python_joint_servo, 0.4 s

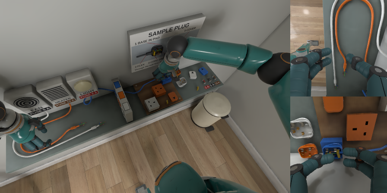R joints 86 48 -74 84 78 -81 -39, 566 -172 71, 19 -6 -98, -6 100 -7, 15, tips 0 -17 129, 12 16 130, -12 16 130. L joints 114 80 -124 100 -70 61 33, 446 376 88, 0 0 -100, 100 5 0, 30, tips 0 24 146, 12 -23 147, -12 -23 147. Torso joints 483. Base. Camera 212 94 633, 43 -21 -88, -35 -93 5
right.servo_j([1.494, 0.839, -1.296, 1.459, 1.359, -1.410, -0.684])
right.gripper.move(0.015)
right.move_thumb(0.000, -0.017, 0.129)
right.move_index(0.012, 0.016, 0.130)
right.move_middle(-0.012, 0.016, 0.130)
left.servo_j([1.983, 1.403, -2.159, 1.750, -1.226, 1.057, 0.575])
left.gripper.move(0.030)
left.move_thumb(0.000, 0.024, 0.146)
left.move_index(0.012, -0.023, 0.147)
left.move_middle(-0.012, -0.023, 0.147)
torso.move(0.483)
base.move(0.000, 0.000, 0.000)

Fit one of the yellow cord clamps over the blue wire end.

right.servo_j([1.465, 0.822, -1.276, 1.376, 1.384, -1.357, -0.777])
right.move_thumb(0.000, -0.016, 0.129)
